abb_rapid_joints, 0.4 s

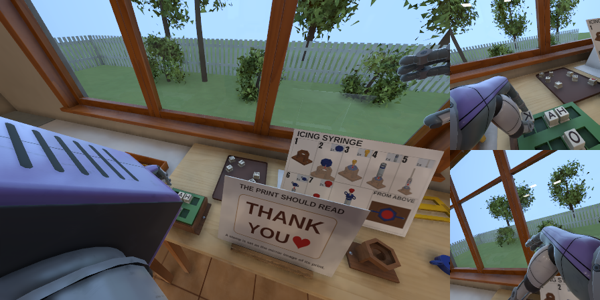R joints 72 39 -21 118 -92 64 -127, 428 -34 492, -11 85 -52, 89 32 33, 96, tips 15 -12 123, 21 106 124, 4 106 125, -13 107 122. L joints -39 24 53 123 83 -51 -7, 228 422 99, 28 -37 -88, -93 -33 -15, 9, tips 15 -30 124, 15 -62 126, 7 -45 63, -10 -43 56. Torso joints 515. Base. Camera 99 51 559, 60 46 -65, 61 -79 0
T_ROB_R: MoveAbsJ [72.0,39.5,-21.4,117.8,-92.5,64.4,-126.9], vmax, fine, tool0;
T_ROB_R: g_MoveTo 96.0;
T_ROB_R: Set_thumb [15.0,-12.0,123.1];
T_ROB_R: Set_index [21.1,105.6,124.2];
T_ROB_R: Set_middle [4.0,106.3,125.3];
T_ROB_R: Set_ring [-12.5,106.7,121.6];
T_ROB_L: MoveAbsJ [-39.3,23.7,53.1,123.3,82.5,-50.7,-6.6], vmax, fine, tool0;
T_ROB_L: g_MoveTo 8.7;
T_ROB_L: Set_thumb [15.1,-29.7,124.1];
T_ROB_L: Set_index [15.2,-62.0,125.8];
T_ROB_L: Set_middle [6.5,-44.7,62.6];
T_ROB_L: Set_ring [-9.9,-43.1,56.1];
Set_torso [514.9];
Set_base [0.0,0.0,0.0];

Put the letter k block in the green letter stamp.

T_ROB_L: MoveAbsJ [-38.7,23.4,52.0,121.7,83.1,-50.3,-8.2], vmax, fine, tool0;
T_ROB_L: g_MoveTo 0.0;
T_ROB_L: Set_thumb [19.0,-60.3,112.1];
T_ROB_L: Set_index [21.3,-31.7,112.3];
T_ROB_L: Set_middle [6.5,-44.7,62.5];
T_ROB_L: Set_ring [-9.9,-42.7,56.0];
Set_base [0.0,0.2,0.0];
